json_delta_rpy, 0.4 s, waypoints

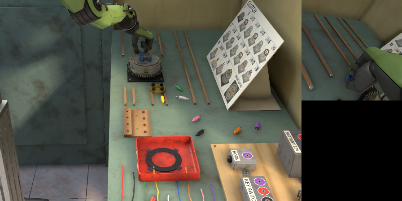R 484 -505 30, 0 1 -100, 57 -82 -1, 4, tips 15 33 124, 16 59 125, 6 44 67, -10 40 58. Base. Camera -1152 -595 814, 85 2 -53, 5 -100 3

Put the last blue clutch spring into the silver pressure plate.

{"arm": {"position": {"x": -22.5, "y": -7.7, "z": 57.9}, "rotation": {"roll": 1.9, "pitch": 1.2, "yaw": -21.0}, "grip": 0.00, "thumb": {"thumb_x": 1.1, "thumb_y": 8.7, "thumb_z": -2.6}, "index": {"index_x": 1.2, "index_y": -9.3, "index_z": -3.0}, "middle": {"middle_x": 0.0, "middle_y": 0.0, "middle_z": -3.6}, "ring": {"ring_x": 0.0, "ring_y": 1.0, "ring_z": -1.2}}, "base": {"forward": -0.2, "left": 0.0, "turn_left": 0.0}}
